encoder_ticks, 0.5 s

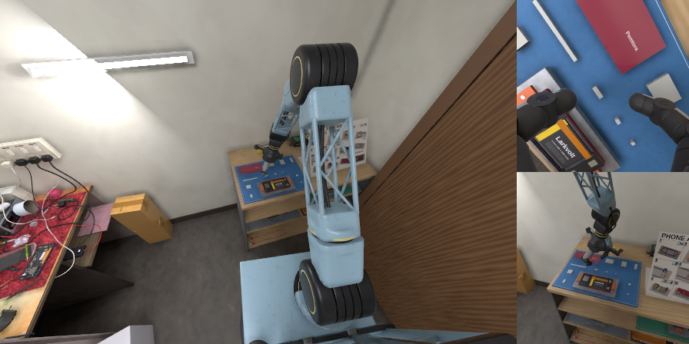R joints -1 39 -1 108 22 32 10, 716 51 73, 7 19 -98, 88 -47 -3, 58, tips 0 -41 166, 30 125 157, 0 40 168, -30 125 157. Torso joints 522. Camera 18 193 851, 65 -9 -75, -13 -99 0
2042,2489,2040,3273,2295,2407,2156,58,0,-41,166,30,125,157,0,40,168,-30,125,157,522

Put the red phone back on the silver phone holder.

2108,2591,2186,3102,2227,2538,1877,59,0,-42,166,30,124,158,0,40,168,-30,125,156,522
